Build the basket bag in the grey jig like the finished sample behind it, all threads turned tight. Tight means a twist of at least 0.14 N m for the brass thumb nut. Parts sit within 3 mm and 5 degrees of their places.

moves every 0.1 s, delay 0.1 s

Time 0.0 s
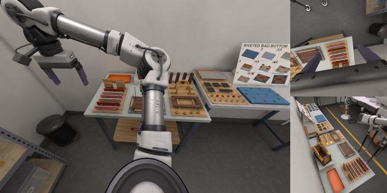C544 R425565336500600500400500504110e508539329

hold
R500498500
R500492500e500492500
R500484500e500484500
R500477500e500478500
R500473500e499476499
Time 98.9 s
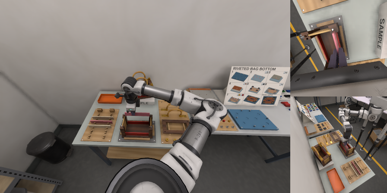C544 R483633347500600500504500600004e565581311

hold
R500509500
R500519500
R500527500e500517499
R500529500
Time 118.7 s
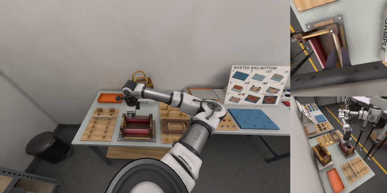C544 R482637347500600500503500600017e565583311

R474465505
R460475508
R451488510
R447500510
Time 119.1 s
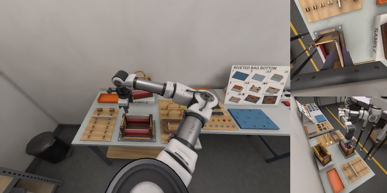C544 R471626349500600500503500600024e557575318

R447507510
R449516509
R451522509e456513520
R452526509
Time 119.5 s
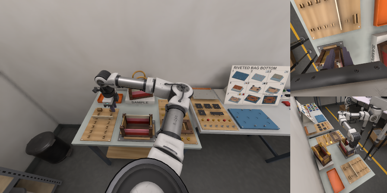C544 R449629353501600500503500600024e538575329

R453527509500500501500
R452527509
R453526509
R455525509
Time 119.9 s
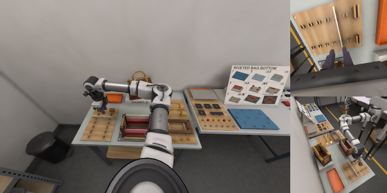C544 R430641356501600499503501600024e520581335

R461524508
R474522506
R487520503
R496512502
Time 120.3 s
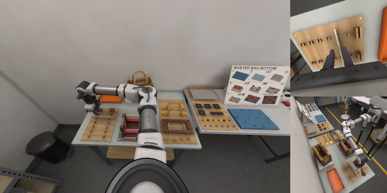C544 R416651359501600499503501600024e503586337

R499505501
hold
hold
R500509499
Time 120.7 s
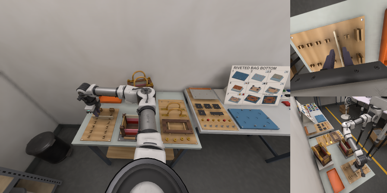C544 R416652359500600500503500600024e502587337

R500518499
R500523499
R500519500
R500512500
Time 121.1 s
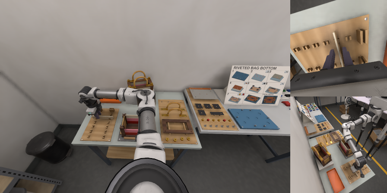C544 R416659359500600500503500600024e502589336

hold
hold
R500500500500500500476
hold
hold
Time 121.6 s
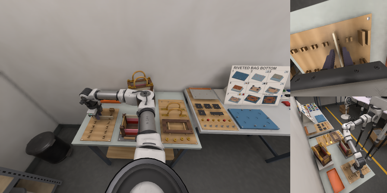C544 R416661359500600500503500600024e502591336

hold
hold
hold
hold
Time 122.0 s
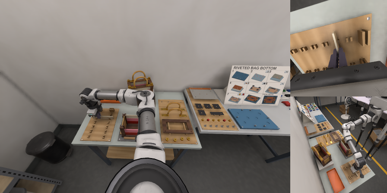C544 R416661359500600500503500600004e502591336

hold
R500487500
R502473499
R509459495e511483502
R517452491e520481501
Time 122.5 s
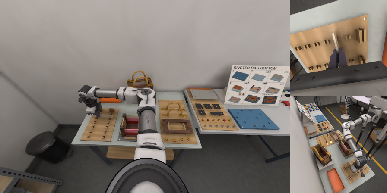C544 R417652358500600500503500600004e504587337

R525449488
R529450486
R532453484
R535456482
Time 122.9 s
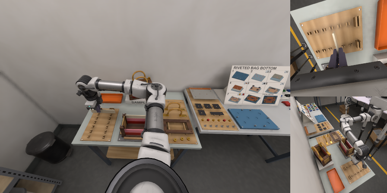C544 R426634354500600500503500600004e513580336

R541466479
R547477476
R551488474
R553496474e551504479
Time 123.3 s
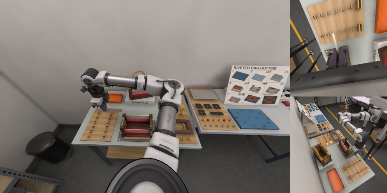C544 R443621345500600500503500600004e529573333

R554500473
R554501473
R554501473
R552502474
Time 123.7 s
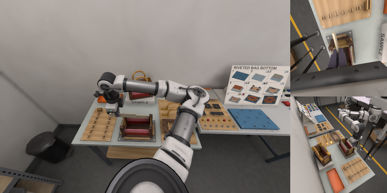C544 R468620333499600500503500600004e556574319

R545508477
R534515483500500499500
R519521490
R507522496
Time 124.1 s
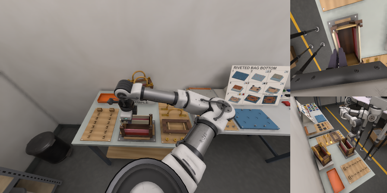C544 R481624326500600501503499600004e568577309

R501515500
R499506501
hold
hold
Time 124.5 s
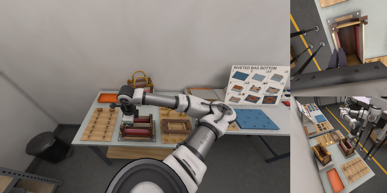C544 R482629325500600500503500600004e569580307

R500500500
R500502501
R500505501e500507500
R500506501
R500506500
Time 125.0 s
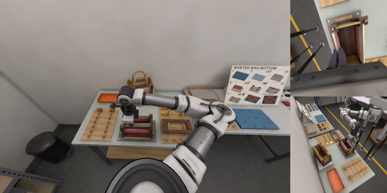C544 R482631326500600500503500600004e569581307

R500504500
hold
hold
hold
R500507500
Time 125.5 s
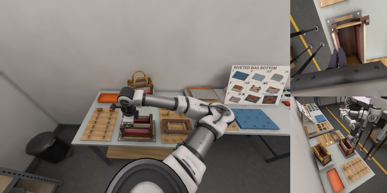C544 R482632326500600500503500600004e569582307

R500514500
R500517500
R500515500
R500511500
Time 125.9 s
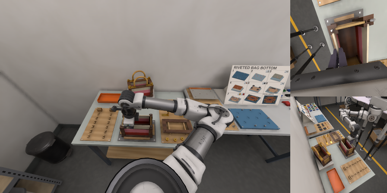C544 R482637326500600500503500600004e569584306

R500507500
hold
R500501500
hold
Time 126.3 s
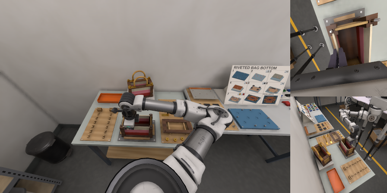C544 R482640326500600500503500600004e570586306

hold
R500500500500500500513
hold
hold
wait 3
